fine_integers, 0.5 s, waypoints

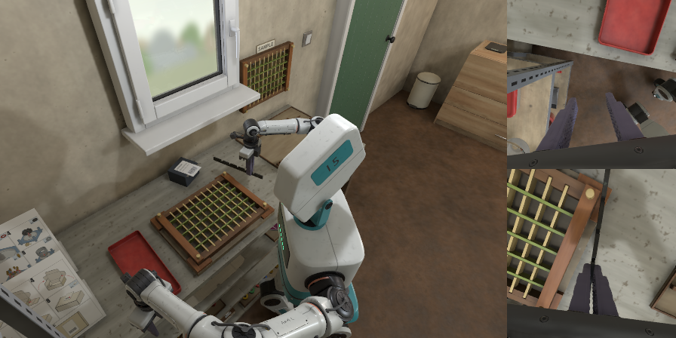R 216 -488 127, 1 1 -100, -54 -84 -2, 5. L 540 185 149, 0 0 -100, -50 -86 0, 50. Base. Camera 305 546 1147, -7 -72 -69, -100 8 2
21630,-48794,12656,-30000,8813,-119,526,54013,18503,14869,-30295,8188,-60,5012,0,0,0

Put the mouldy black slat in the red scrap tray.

31093,-31235,13170,-29031,10395,-221,0,54012,18505,14859,-30301,8190,-62,5012,-5,-7,-1
